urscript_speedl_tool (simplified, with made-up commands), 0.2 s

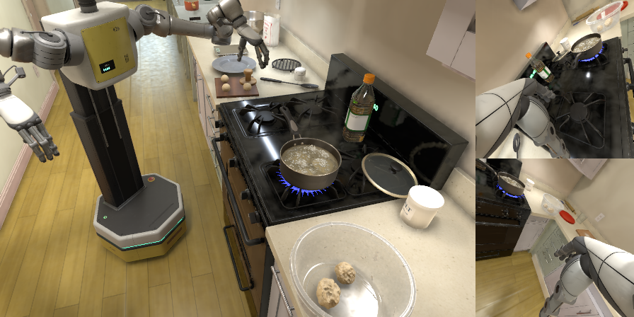R -546 510 682, 0 100 0, 82 0 -57, 104, tips 9 -10 133, 25 112 135, 7 113 135, -11 113 131. L 54 515 1279, 0 100 0, -85 0 52, 104, tips 9 10 133, 25 -112 135, 7 -113 135, -11 -113 131. Base. Camera 1701, 0 63 77, 100 0 0

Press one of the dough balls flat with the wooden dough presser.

right: speedl(in_tool([0.000, 0.000, 0.000, 0.00, 0.00, 0.00]), a=5)
right: rq_move(0)
right: set_thumb([0.000, 0.000, 0.000])
right: set_index([0.000, 0.000, 0.000])
right: set_middle([0.000, 0.000, 0.000])
right: set_ring([0.000, 0.000, 0.000])
left: speedl(in_tool([0.000, 0.000, 0.000, 0.00, 0.00, 0.00]), a=5)
left: rq_move(0)
left: set_thumb([0.000, 0.000, 0.000])
left: set_index([0.000, 0.000, 0.000])
left: set_middle([0.000, 0.000, 0.000])
left: set_ring([0.000, 0.000, 0.000])
set_base([0.173, -0.254, 0.49])
